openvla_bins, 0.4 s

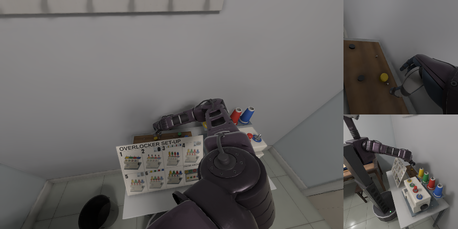R -97 123 792, 0 70 72, -62 -56 55, 34, tips 12 7 104, 13 71 106, 6 37 62, -8 34 56, -18 33 50. Base. Head -45 46. Camera 751, 0 -69 -72

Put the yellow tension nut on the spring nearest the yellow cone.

116 137 144 129 117 116 109 128 128 128 128 128 128 128 128 128 128 128 128 128 128 128 128 128 128 128 128
